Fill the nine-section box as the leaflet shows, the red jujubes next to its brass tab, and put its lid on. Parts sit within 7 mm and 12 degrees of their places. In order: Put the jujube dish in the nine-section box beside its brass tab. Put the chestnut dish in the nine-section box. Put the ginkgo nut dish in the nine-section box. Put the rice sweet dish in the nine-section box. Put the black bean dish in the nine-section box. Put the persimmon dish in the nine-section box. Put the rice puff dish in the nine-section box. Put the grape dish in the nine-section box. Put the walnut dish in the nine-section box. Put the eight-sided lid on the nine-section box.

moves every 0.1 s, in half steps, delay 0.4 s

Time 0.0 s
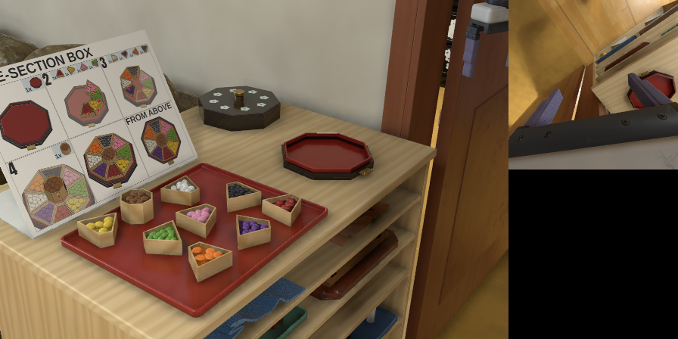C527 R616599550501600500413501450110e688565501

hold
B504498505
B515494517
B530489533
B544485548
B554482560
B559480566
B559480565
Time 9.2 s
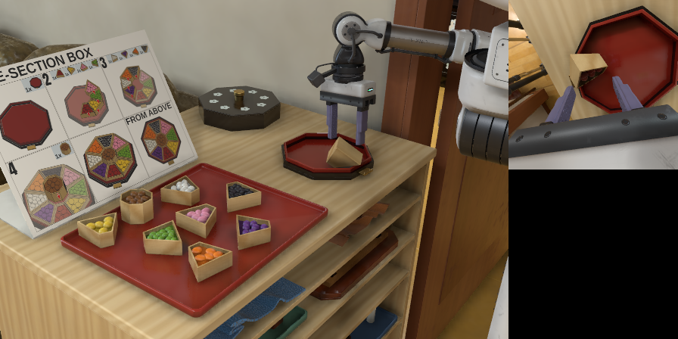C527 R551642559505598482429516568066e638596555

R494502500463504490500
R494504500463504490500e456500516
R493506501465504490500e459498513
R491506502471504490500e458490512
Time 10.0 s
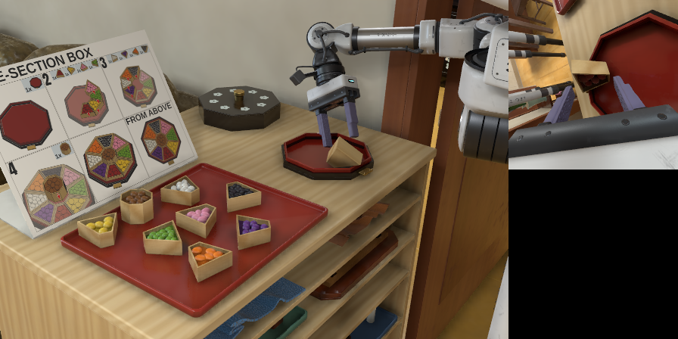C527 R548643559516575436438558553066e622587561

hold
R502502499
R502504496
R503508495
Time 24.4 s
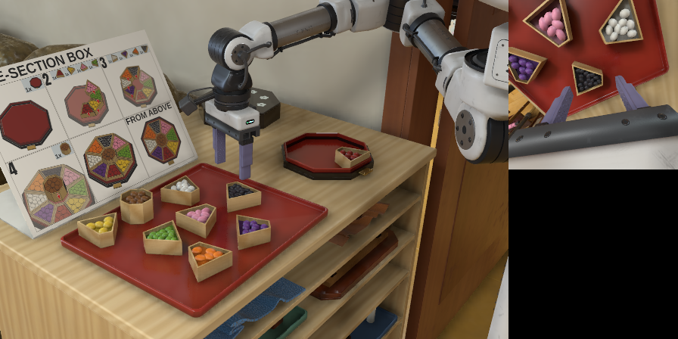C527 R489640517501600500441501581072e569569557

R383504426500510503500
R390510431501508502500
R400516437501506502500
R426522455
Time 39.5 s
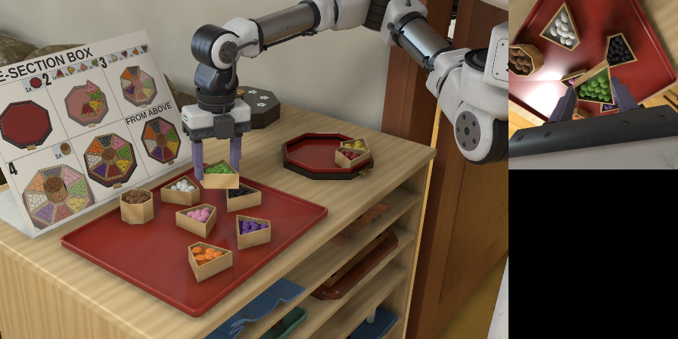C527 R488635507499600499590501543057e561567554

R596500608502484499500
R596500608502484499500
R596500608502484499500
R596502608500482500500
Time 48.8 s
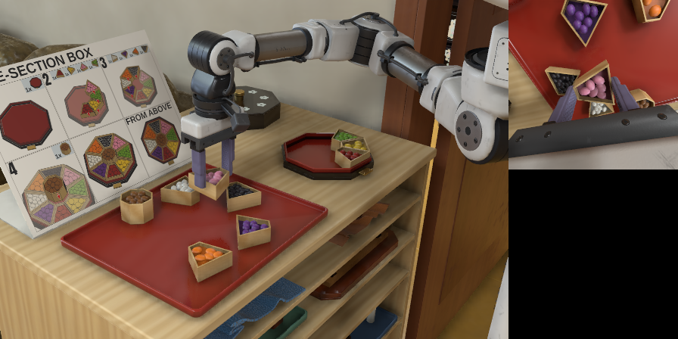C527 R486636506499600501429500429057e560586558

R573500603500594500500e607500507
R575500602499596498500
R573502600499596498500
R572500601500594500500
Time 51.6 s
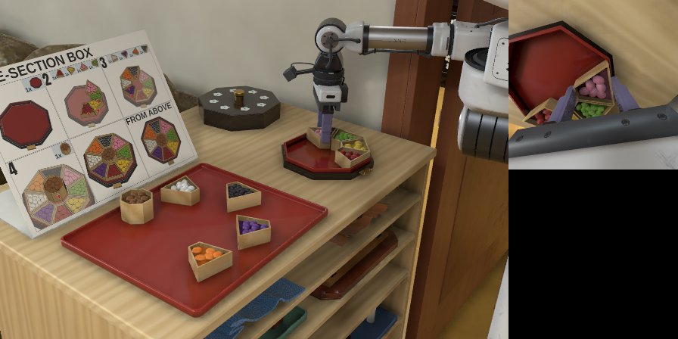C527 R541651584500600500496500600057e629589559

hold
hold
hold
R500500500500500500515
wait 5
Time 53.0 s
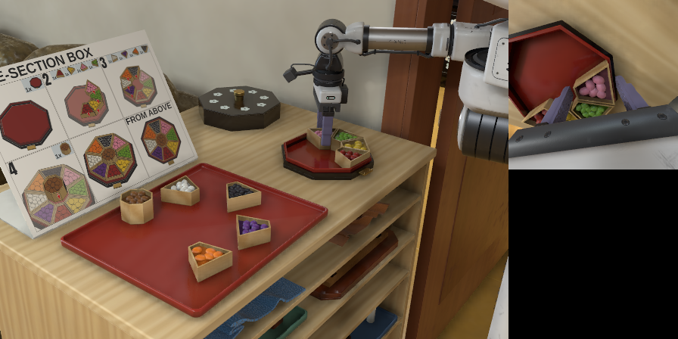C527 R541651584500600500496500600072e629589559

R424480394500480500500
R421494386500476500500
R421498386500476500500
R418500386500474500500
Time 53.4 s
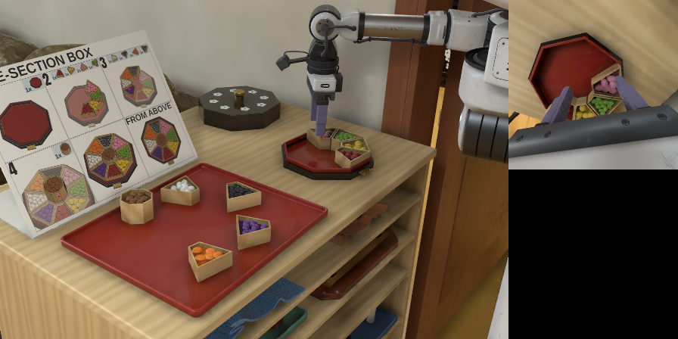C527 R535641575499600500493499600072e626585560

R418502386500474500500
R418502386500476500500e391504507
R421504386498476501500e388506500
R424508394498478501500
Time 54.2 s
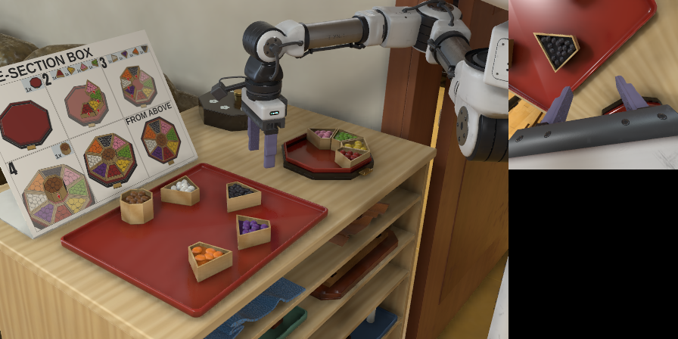C527 R504641531500600501461499592072e591581564

R495506494
hold
hold
R500514500
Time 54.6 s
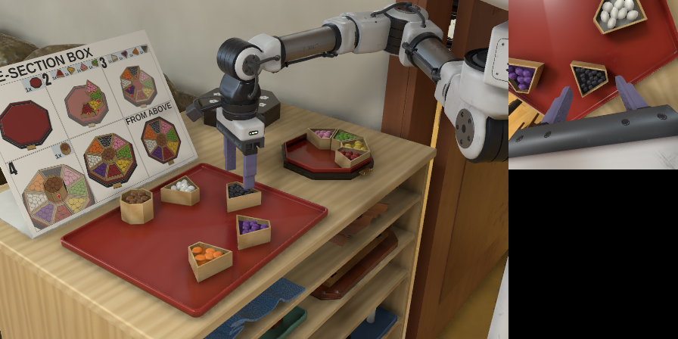C527 R495645518500600501454499589072e574582562

R500526500
R500530500
R500524500500498500500
R500522500
R500520500
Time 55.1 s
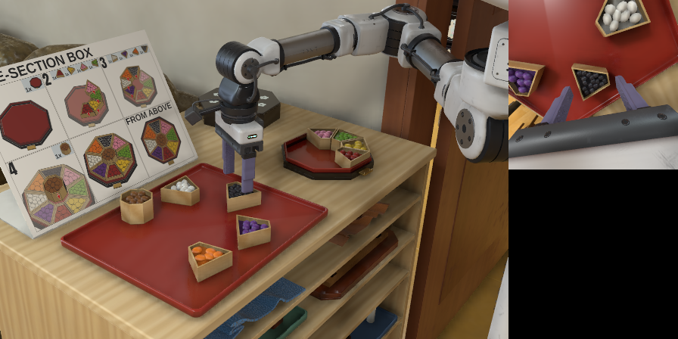C527 R495646517499600501454499589072e574583562

hold
R500504500
hold
hold
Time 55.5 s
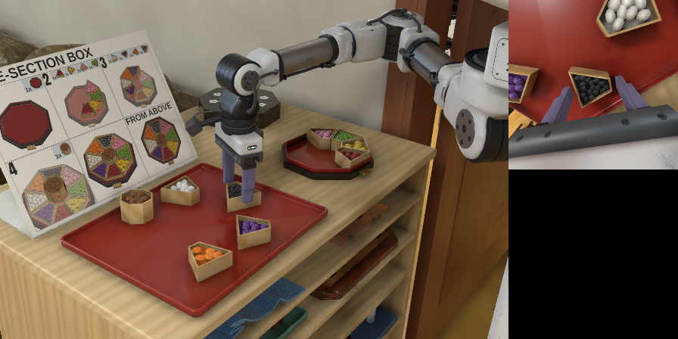C527 R495651518499600501454499589072e573585562

R500500500500500500481
hold
hold
hold
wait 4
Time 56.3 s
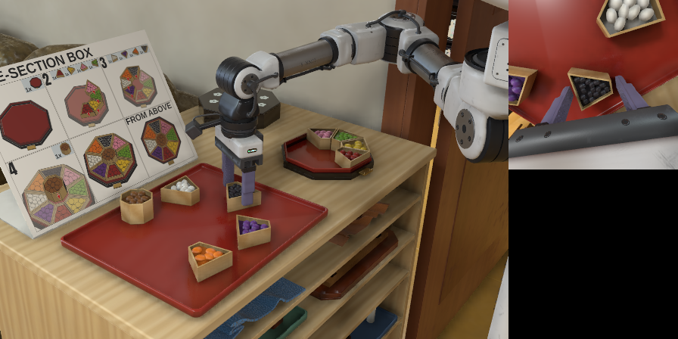C527 R495652517499600501453499589072e573586562

R500490500
R500472500
R505446509500504500500
R514424523500508500500
R523424540500526500500
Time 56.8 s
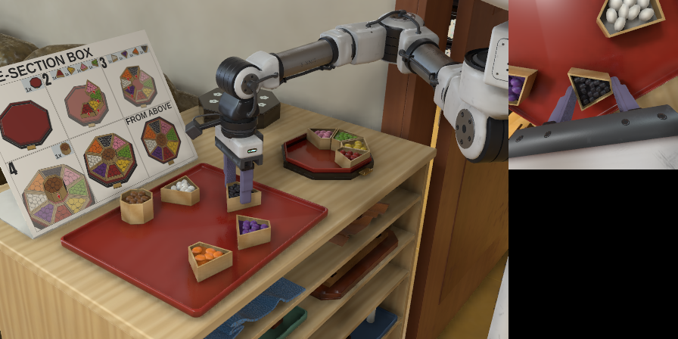C527 R495652517499600500453499589057e573586562

R533446555499554498500
R538470564499578498500
R538486564500586500500e561484504
R537494563500588500500e559488502
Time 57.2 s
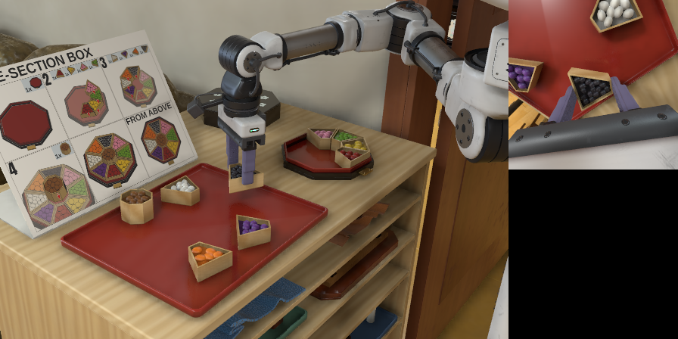C527 R496641520499600501457499590057e576581562

R537498560500590500500e555490501
R536500561500590500500e553486498
R536500559500590500500
R537500560500590500500
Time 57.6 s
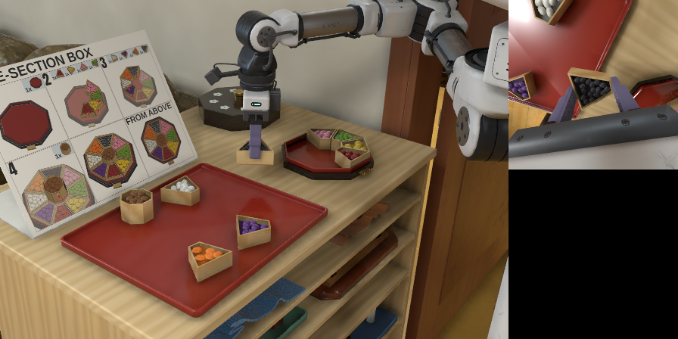C527 R504635532499600501508499600057e587576563

R537500560500590500500
R536500561500590500500
R534500560500590500500
R536502559500590500500
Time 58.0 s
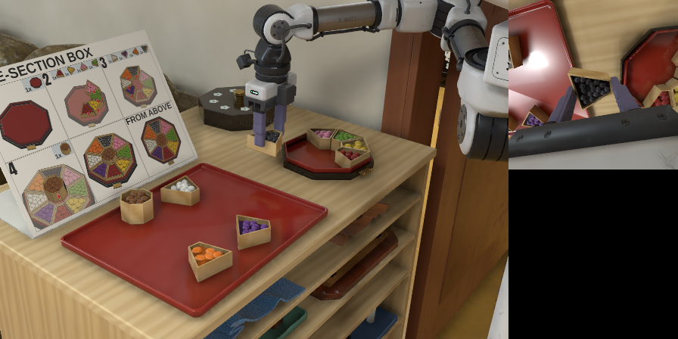C527 R511635544499600501565500576057e598573563

R536502559500588500500
R537504560500590500500
R537506560500590500500
R536512561500586500500
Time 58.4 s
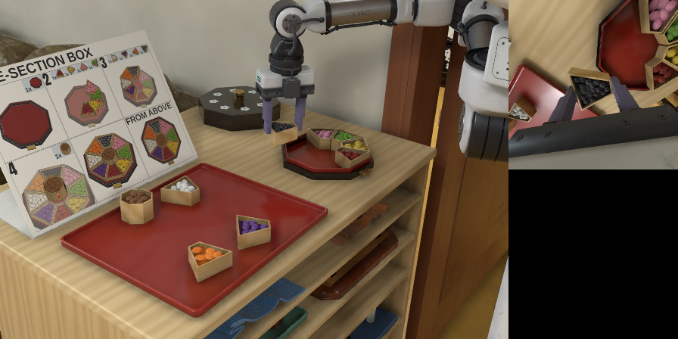C527 R518635556500600501597500524057e607570561

R538520564498580501500
R535530557498562501500
R525534539500534500500
R511528519502512499500
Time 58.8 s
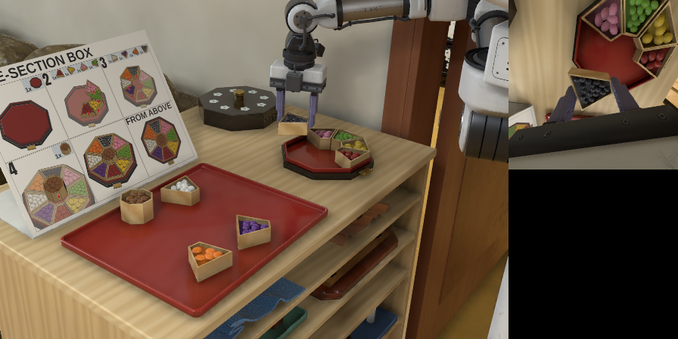C527 R525636568500600501593500463057e614567559

R504516507
hold
hold
R502510499
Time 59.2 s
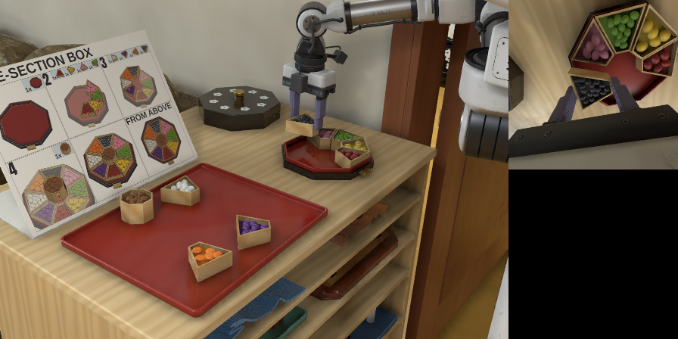C527 R531642578500600500574500432057e618567558

R503522497
R503530497
R500528500
R500524503498502501500
R498518504
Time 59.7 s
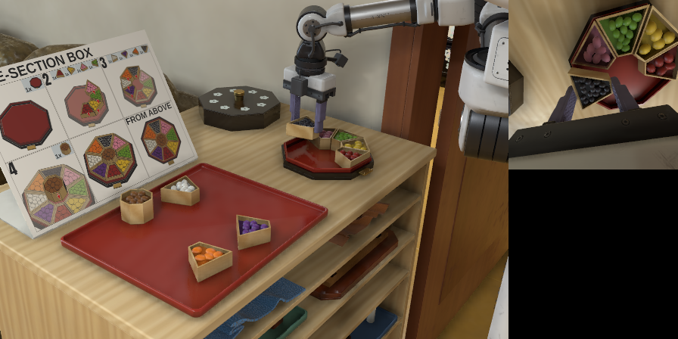C527 R531643579500600501573501432057e618568558

R498514504e501516504
R498512501
hold
hold
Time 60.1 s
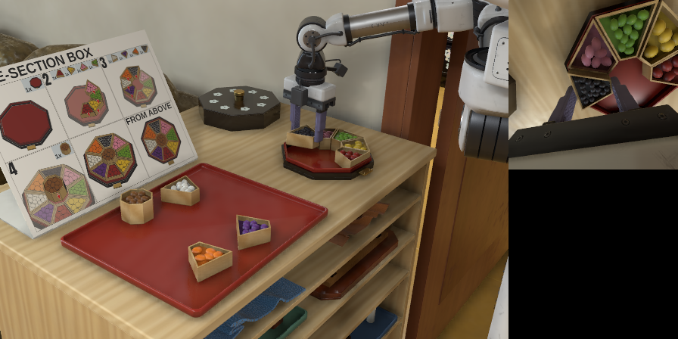C527 R532649579500600501573500432057e618571559

R500502500500500500515
hold
hold
hold
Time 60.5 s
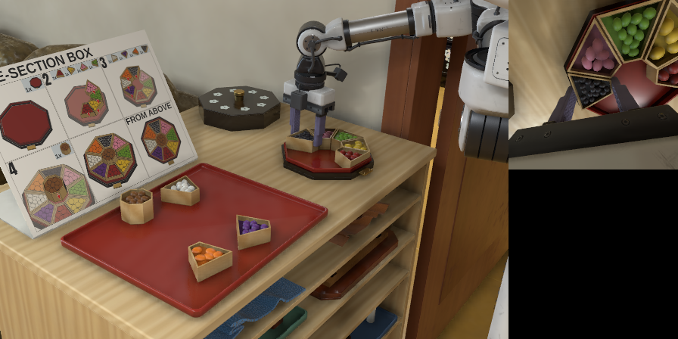C527 R531652579500600500573500431057e618573560

hold
hold
hold
hold
R500480500
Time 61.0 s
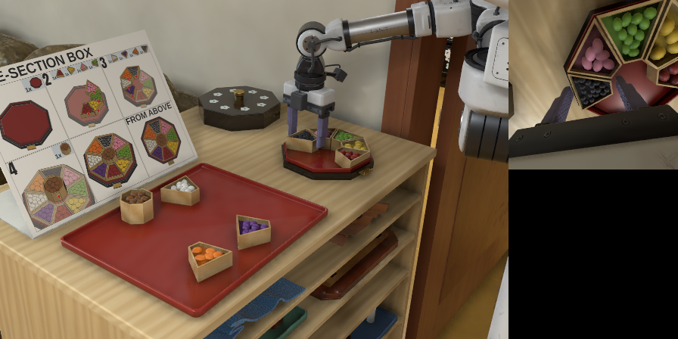C527 R532652579500600500573500431072e618573560

R498460494500498500500
R486444468500492500500
R472446435500482500500
R459460407502458499500
R453478394500434500500
R453494391500418500500
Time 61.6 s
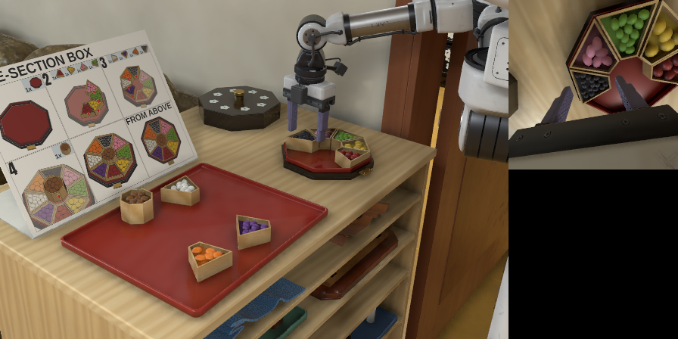C527 R531647578500600500573500432072e618571559

R455500397500412500500
R456500398500410500500
R456500398500410500500e441520513
R455500397500410500500
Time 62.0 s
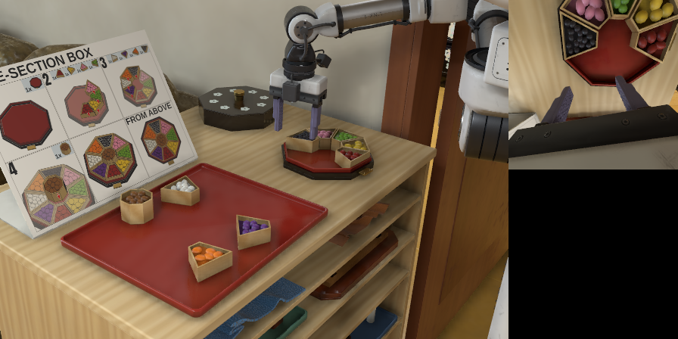C527 R523640560500600500592500460072e614566559

R455500397500410500500
R456500398500408500500
R456500398498408501500
R456500398500410500500
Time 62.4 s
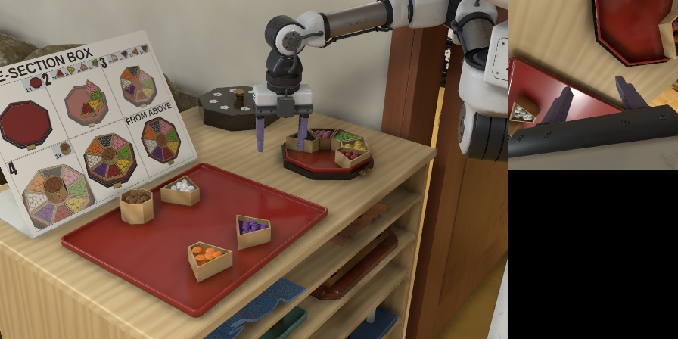C527 R514640539500600501598500521072e603568561

R456500398500410500500
R456500398500410500500
R456500398500410500500
R455500397500410500500
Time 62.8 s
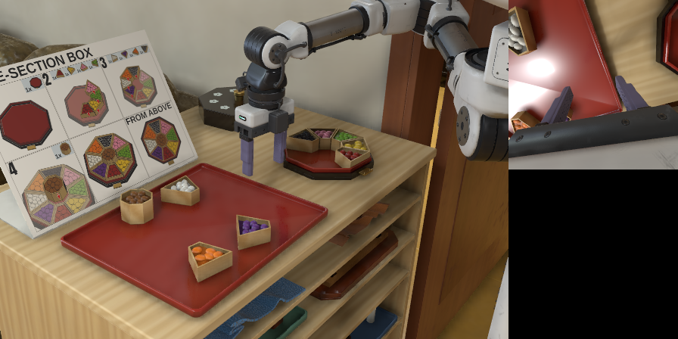C527 R506640519500600500566500575072e587571562

R455500397500410500500
R455502397498410501500
R456504398498412501500e404524450
R456508398500426500500e406522443
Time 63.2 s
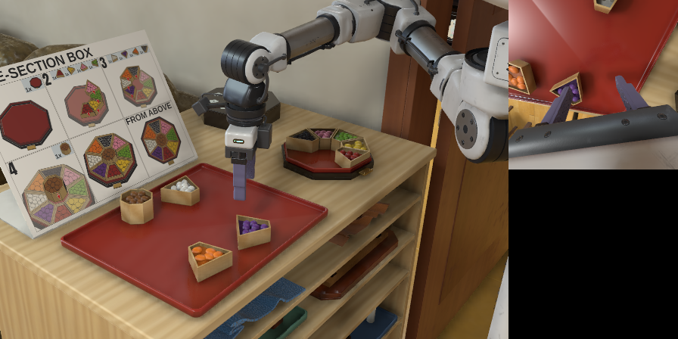C527 R497640499500600501510499600072e568574558

R459514404500444500500e413520440
R470520426500468500500
R481522453498486501500
R490516479
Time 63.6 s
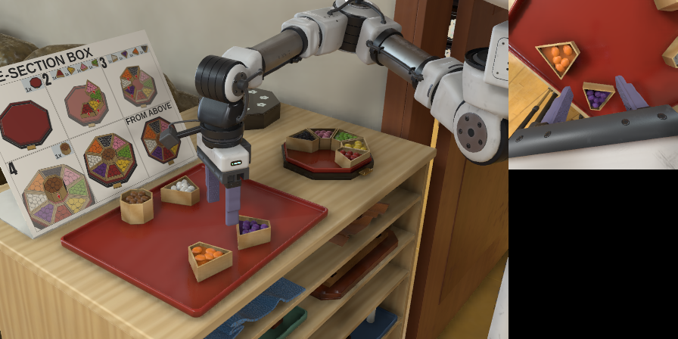C527 R488640478500600500450500587072e548577550

hold
R500500500500500500500
hold
R500500500
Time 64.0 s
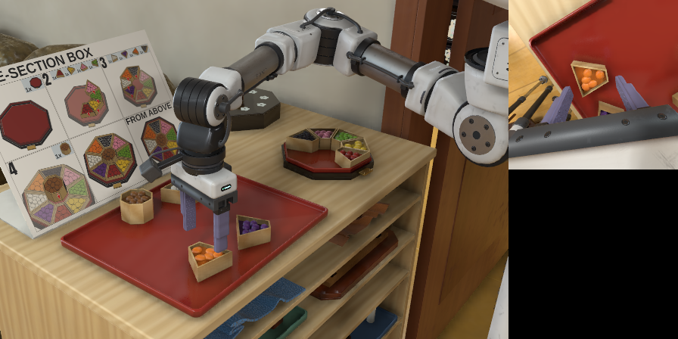C527 R483644465500600500434500575072e534580540

R498508501
R498520501500498500500
R500528500
R502526499
R500522500
R500522500
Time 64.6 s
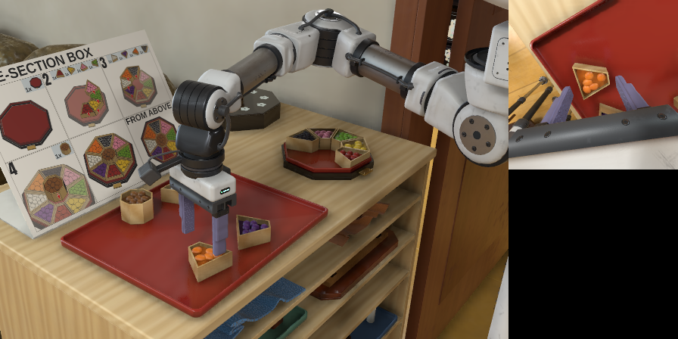C527 R482645465500600500433500575072e533581539

R500518500
hold
hold
hold
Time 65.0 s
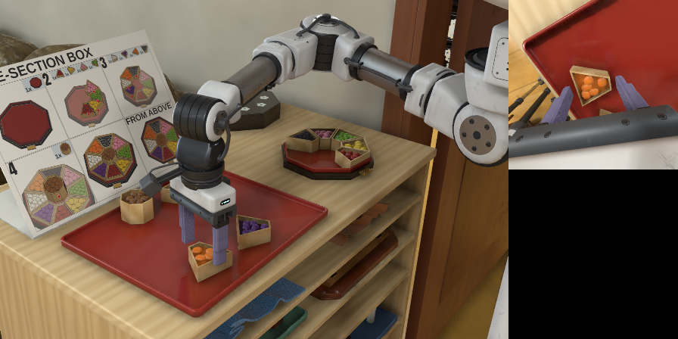C527 R482650465500600500433500574072e533583539

R500500500501500502481
hold
hold
hold
hold
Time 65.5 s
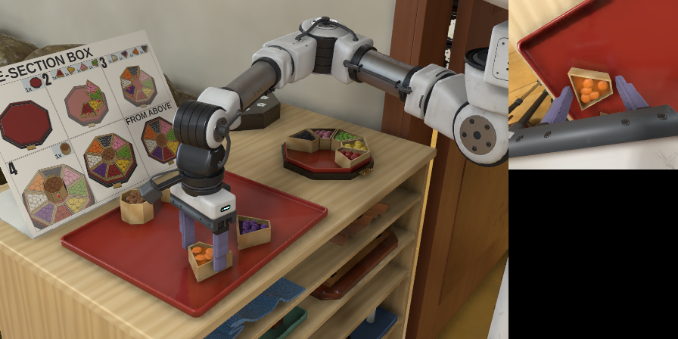C527 R483652465500600500433500574072e533584539

hold
hold
hold
R500488500
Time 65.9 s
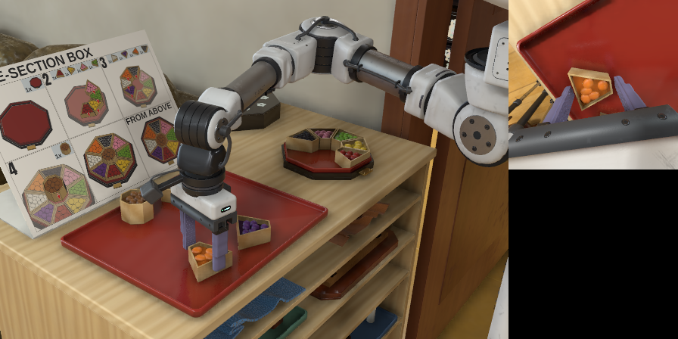C527 R483652465499600501433499574061e533584539

R500470500
R505444512
R513422531500504500500
R526422559499518498500
R540444592499540498500
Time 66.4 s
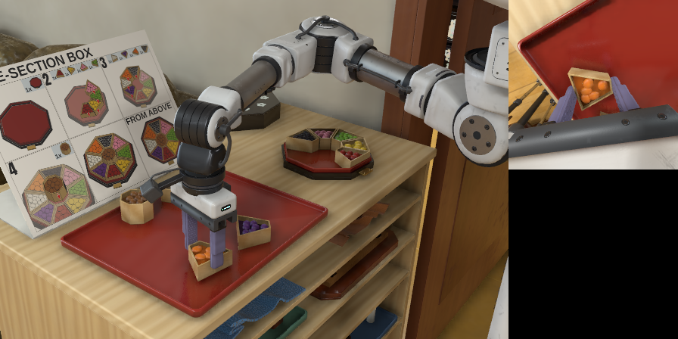C527 R483651465499600501433499574057e533584539

R549472615500562500500
R554490624500578500500
R554496624502588499500e618492557
R556500626500592497500e619492546
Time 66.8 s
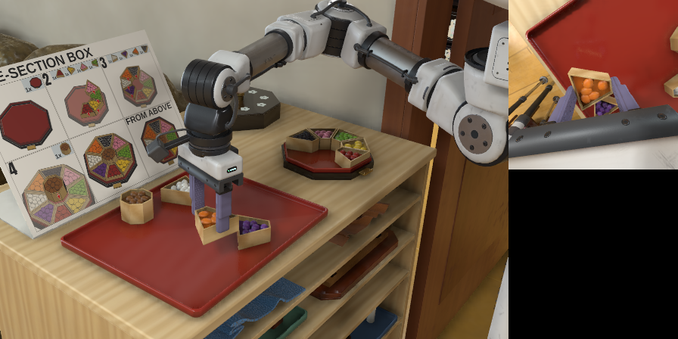C527 R486637472499600500439499579057e539577543

R556500626499590498500
R554500627500590500500
R554500624500590500500
R554500624502590499500
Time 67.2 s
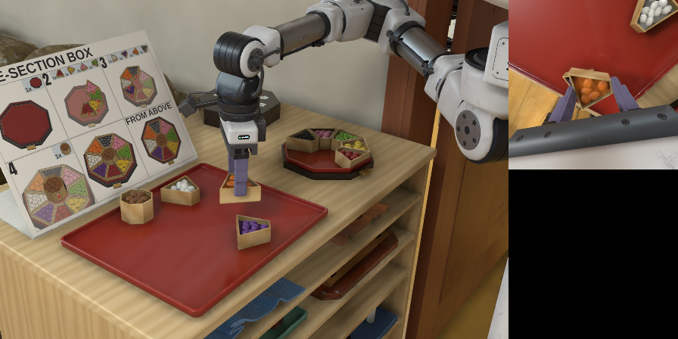C527 R497635497499600501489499599057e561573556

R554500624502590499500
R556500626500590500500
R554502627500590500500
R556504626500590500500
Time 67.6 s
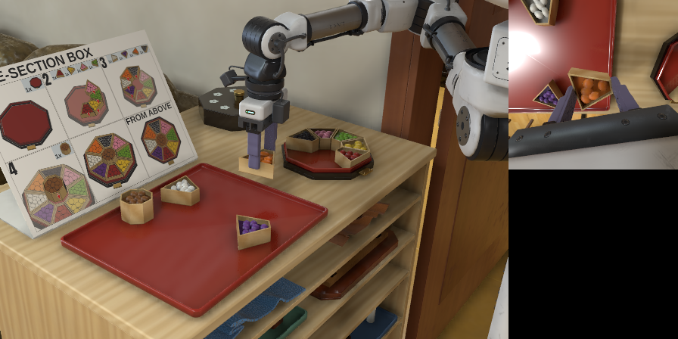C527 R507635522499600500550500587057e586571562

R552512618500578500500
R547522609500560500500e552512493
R538530586502536499500e533522499
R523534556502518499500e520522502
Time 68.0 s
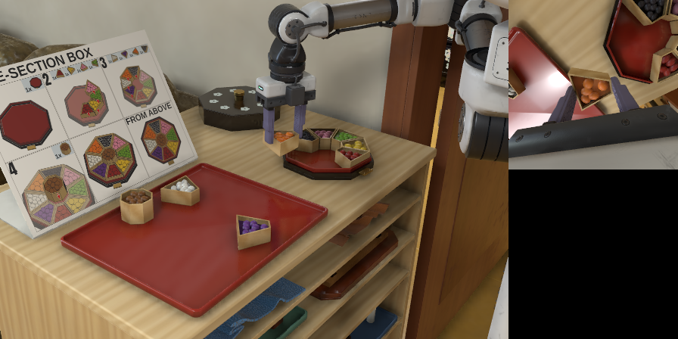C527 R517635544500600500588500548057e606569561

R512528527
R504516507
hold
hold
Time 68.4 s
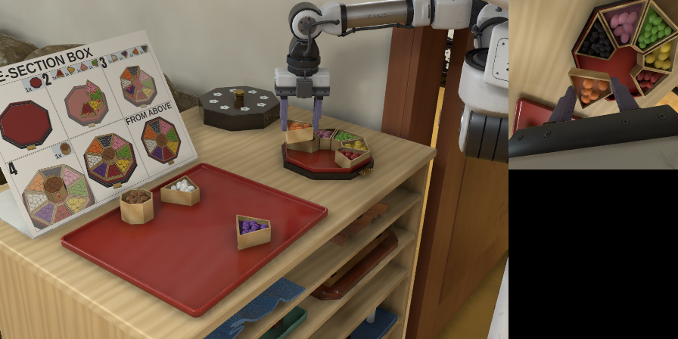C527 R527640566500600500600500505057e616571560

hold
R500508497
R500518494
R500524494
R499524498
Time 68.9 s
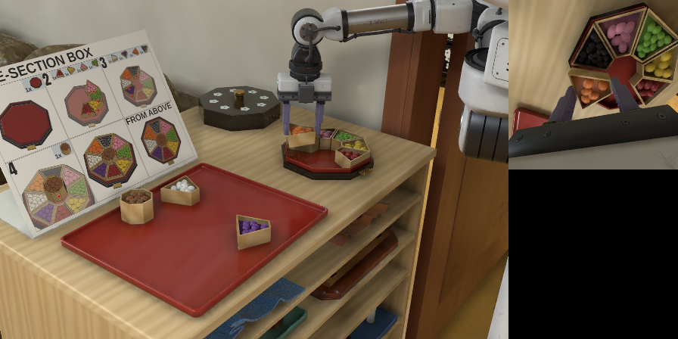C527 R528643568500600501600500504057e617573560

R498524501
R497522503
R497516503
R497512503
